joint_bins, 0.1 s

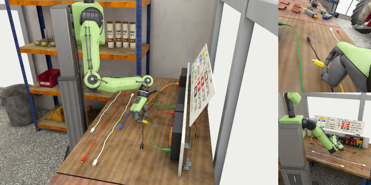R joints -6 35 98 -112 142, 319 -474 31, 17 -20 -97, -76 -65 0, 0, tips 17 39 106, 19 56 108, 7 45 63, -11 43 56. Torso joints 773. Base. Camera 201 -1469 697, 9 89 -44, 99 -10 0

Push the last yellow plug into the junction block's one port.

124 131 139 129 125 0 128 128 128 128 128 128 128 128 128 128 128 128 128 128 128 128
